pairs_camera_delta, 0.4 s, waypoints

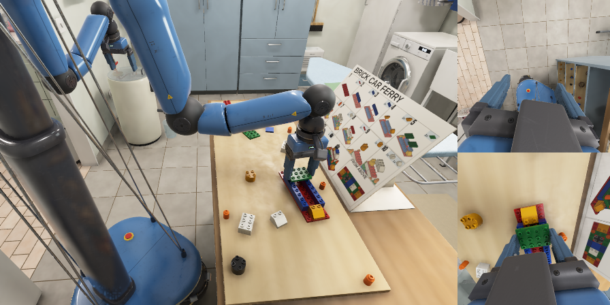R 203 56 703, -2 79 61, 98 -12 18, 63. L -468 -382 1087, 4 65 76, 98 11 -14, 94. Base. Camera 531, 2 -79 -61

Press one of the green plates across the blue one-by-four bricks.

R: position x=+0 y=+3 z=+2 rotation rx=+0.0 ry=-0.2 rz=-0.1 grip=-10 | L: position x=-1 y=-1 z=-1 | base forward=+0 left=+0 turn_left=+0.1
